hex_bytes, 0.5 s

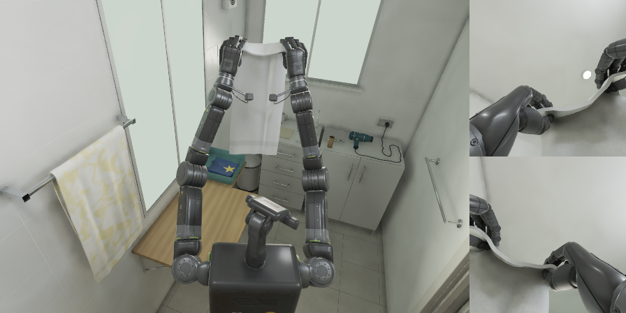R 184 269 1083, -26 -31 92, -1 -95 -32, 0, tips 17 47 122, 21 60 126, 4 57 124, -13 52 122, -28 55 109. L 36 269 1089, 33 -31 89, 1 94 33, 0, tips 18 -46 122, 25 -57 126, 4 -54 124, -12 -50 122, -27 -52 109. Base. Camera 1356, 2 58 81, 100 -3 0

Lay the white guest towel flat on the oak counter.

85B4128D898D757844FFF80080080080080080080080080080080080080080080070BC0A8DB6A98A1758FFF800800800800800800800800800800800800800800800800800800
